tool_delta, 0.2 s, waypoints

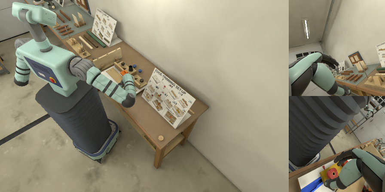R -207 1084 871, 4 100 -4, -90 6 44, 47, tips 13 10 104, 20 69 105, 6 70 105. L -984 930 1305, 25 61 75, 26 71 -66, 60, tips 12 -3 104, 18 -76 105, 4 -76 105. Base. Camera 1182, 0 80 61, 100 0 0

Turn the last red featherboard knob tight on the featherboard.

R496503501498499483501t500499500i500500500m500501500 L500500500500500500501t500500500i500500500m500499500 B500500500
